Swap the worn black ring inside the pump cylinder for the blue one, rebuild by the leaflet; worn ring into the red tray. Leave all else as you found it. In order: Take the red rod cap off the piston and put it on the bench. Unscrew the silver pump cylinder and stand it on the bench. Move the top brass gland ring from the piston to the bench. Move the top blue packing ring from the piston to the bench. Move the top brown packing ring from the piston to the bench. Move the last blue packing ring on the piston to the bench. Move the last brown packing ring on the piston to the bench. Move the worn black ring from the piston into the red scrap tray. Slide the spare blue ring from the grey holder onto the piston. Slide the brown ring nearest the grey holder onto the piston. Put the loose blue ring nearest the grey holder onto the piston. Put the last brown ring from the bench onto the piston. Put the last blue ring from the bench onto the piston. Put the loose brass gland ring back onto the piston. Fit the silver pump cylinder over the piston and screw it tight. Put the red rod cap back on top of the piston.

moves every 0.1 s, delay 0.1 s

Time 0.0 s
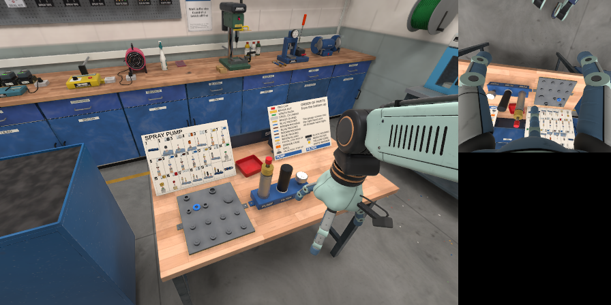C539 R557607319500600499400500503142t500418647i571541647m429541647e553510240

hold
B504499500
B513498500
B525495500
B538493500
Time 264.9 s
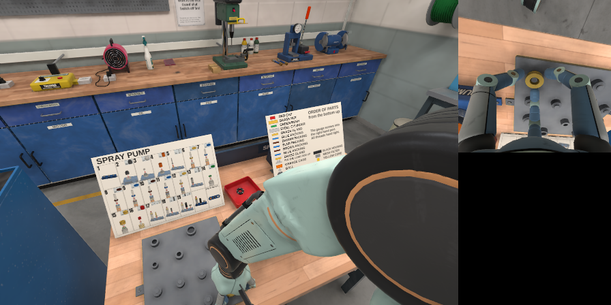C539 R502661300500600500400500501039t500472646i524514647m476514647e532523269

Rt500506500i495497500m505497500
Rt500501499i498499499m502499499
Rt500505499i493496498m506496498
Rt500504500i496498500m504498500
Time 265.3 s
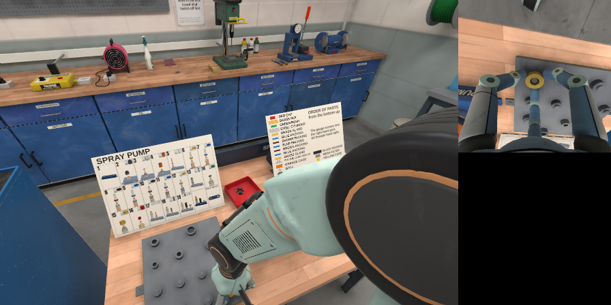C539 R502661300500600500400500501030t500476646i520511646m480511645e532523269

Rt500503501m502498501
Rt500499500i501500500m499500500
Rt500502499i496497498m504498498
Rt500506497i492495495m509495495
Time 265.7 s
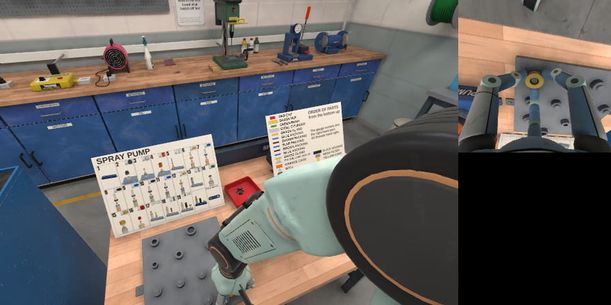C539 R502661300500600500400500501029t500476646i519511646m481511646e532523269

Rt500507497i490494496m510495496
Rt500508497i490494496m510495496
R500499500
R500498500m509495496
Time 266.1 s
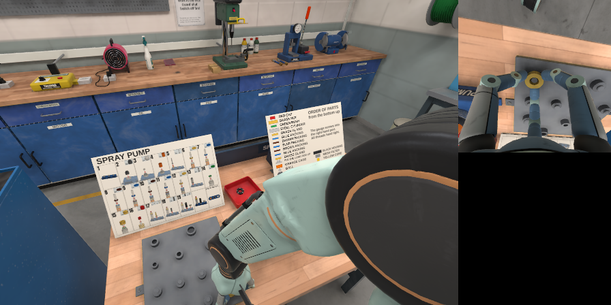C539 R502661300500600500400500501026t500478646i518510646m482510645e532523269

R500496500
R500495500
R500494500
hold
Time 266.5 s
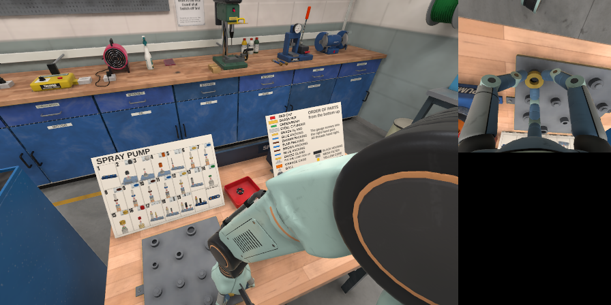C539 R502659300500600500400500501026t500478646i518510646m482510645e533522268

hold
hold
R501493501500501500500
R501484501500503500500
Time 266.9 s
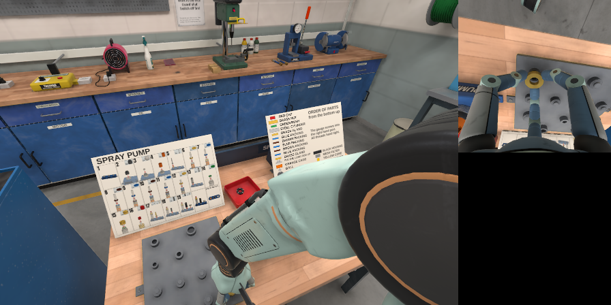C539 R502657301500600500400500502026t500478646i518510646m482510645e534522267

R502471503500506500500
R503459504500508500500
R504453505500509500500
R504451505500510500500
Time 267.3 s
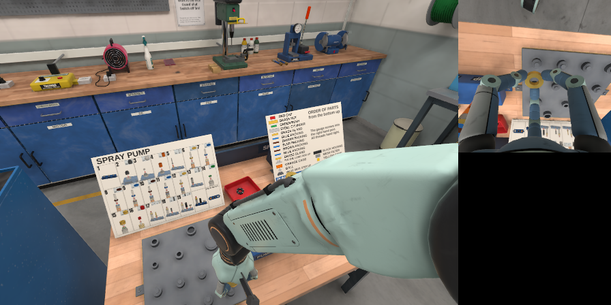C539 R503642302499600500401499512026t500478646i518510646m482510645e541516256

R504449505499510499500
R503449505499510499500
R503450506500510500500
R504451506500510500500
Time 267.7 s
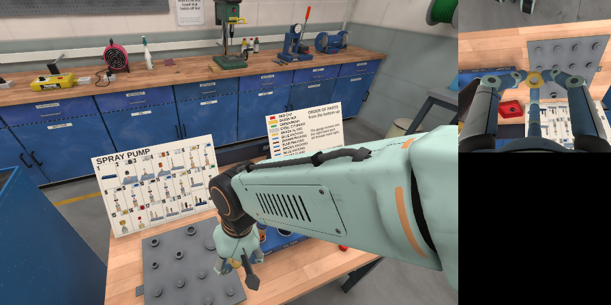C539 R505619305500600500404500528026t500478646i518510646m482510645e549512245

R506451508500510500500
R508454512499511500500
R514460520499512500500
R519468529500513499500
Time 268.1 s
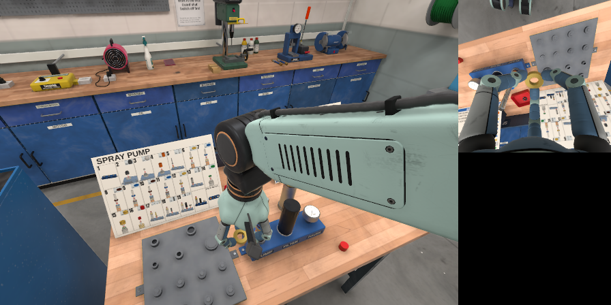C539 R509599310499600499410500544026t500478646i518510646m482510645e553511240

R524481536500513499500
R527491541500512500500
R527497541500510500500
R524500537501509499500
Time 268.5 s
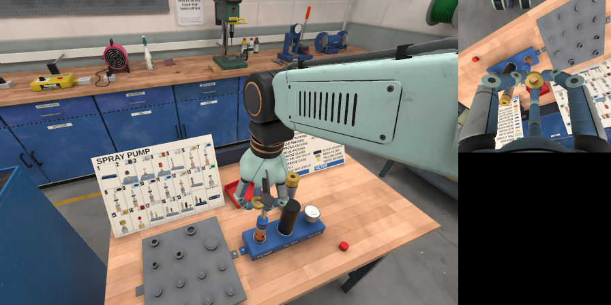C539 R520593327499600499419500559026t500478646i518510646m482510645e550512248

R517501526501507499500
R510501516501504499500
R505500508
hold
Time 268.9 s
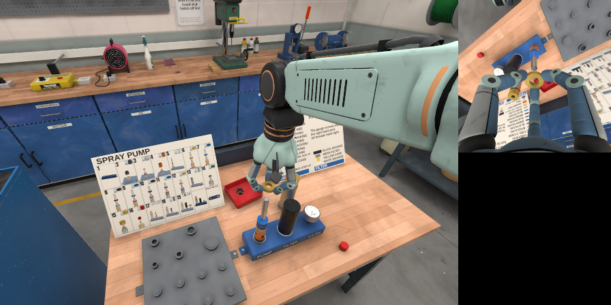C539 R525593335500600500424500565026t500478646i518510646m482510645e549514254

R500500500500500500500
Ri490493495m508495497
hold
hold
R500507500
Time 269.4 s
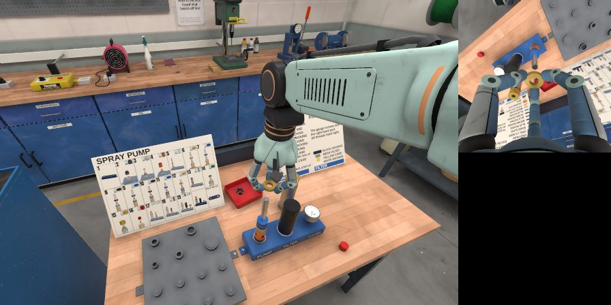C539 R525593335500600499424500565026t500478646i518510646m482510646e549514254

R500515500
R500521500
R500523499
R500518499
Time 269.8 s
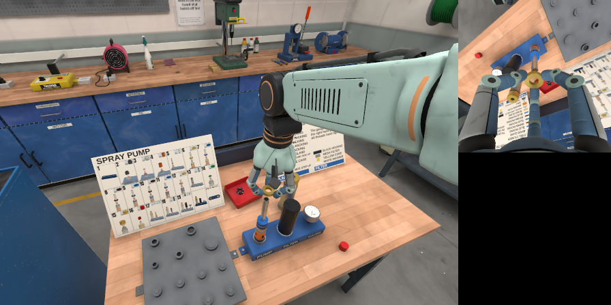C539 R525600335500600499424500565026t500478646i518510646m482510646e548515255

R500513500
R500509500
R500508500
R500505500
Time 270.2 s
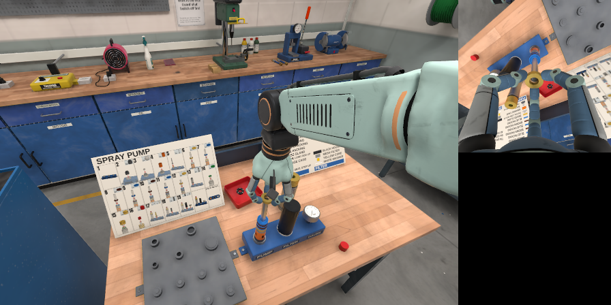C539 R525606335500600499424500565026t500478646i518510646m482510646e548515257

hold
hold
hold
R500505500
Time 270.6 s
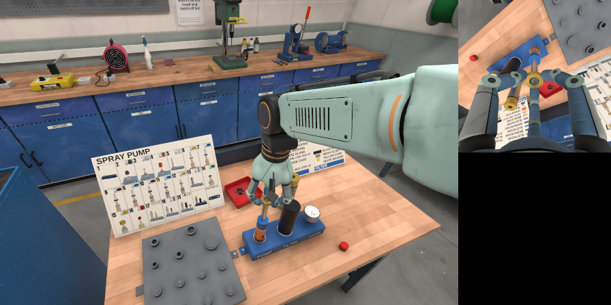C539 R525607335500600500424500565026t500478646i518510646m482510646e548515257

R500512500
R500520500
R500526500
R500529501
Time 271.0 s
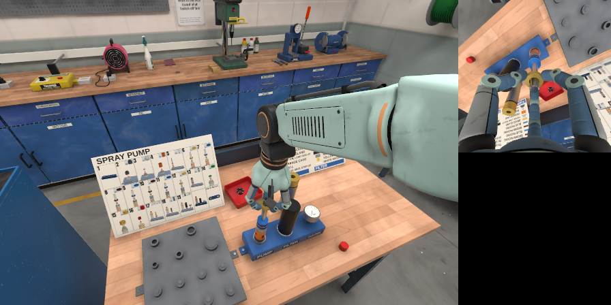C539 R525615335500600499424500565026t500478646i518510646m482510646e547516260

R500529500
R500524500
R500518500
R500513500
